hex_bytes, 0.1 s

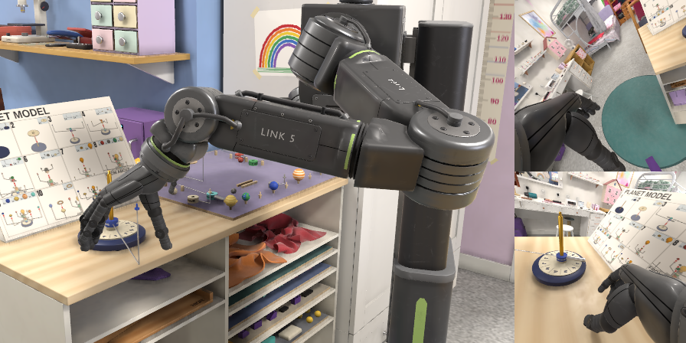R -232 452 1424, 4 89 -44, -100 1 -6, 26, tips 13 12 104, 13 66 105, 5 37 62, -8 34 55, -18 33 50. L -164 309 745, 0 100 0, 100 0 -8, 81, tips 13 10 103, 18 -89 104, 3 -90 105, -11 -90 102, -24 -88 86. Base. Camera 525, 1 27 96, 100 -2 0

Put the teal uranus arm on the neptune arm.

7317347A78397FD78EA9A8008008008008008008008008008008008008008008008047FF7FF800800800000800800800800800800800800800800800800800800800800800800
